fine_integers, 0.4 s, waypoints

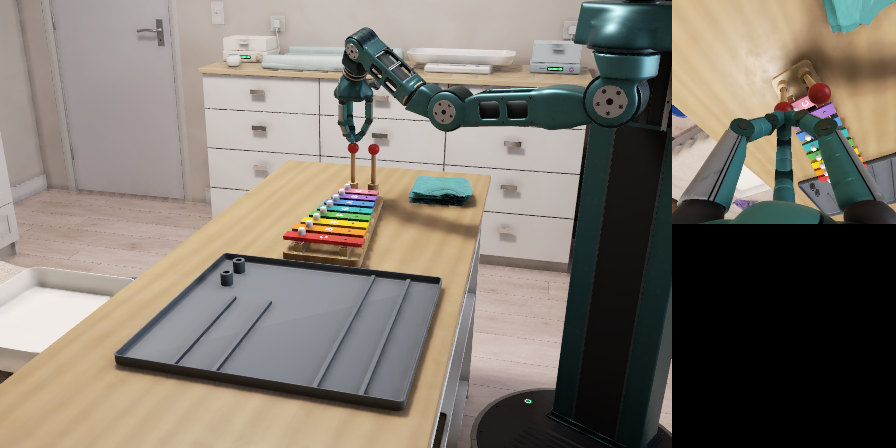R 177 -617 960, 0 1 -100, 48 88 1, 0, tips 0 -7 153, 6 4 153, -6 4 153. Base. Camera 1391 572 1366, -65 -67 -35, -72 70 0
17717,-61661,96024,-7725,-30391,-123,0,0,-655,15336,618,357,15284,-636,367,15339,0,0,0

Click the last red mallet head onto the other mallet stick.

17827,-61719,94686,-7732,-30430,-8,0,0,-154,15036,214,55,14982,-33,65,14938,1,0,0
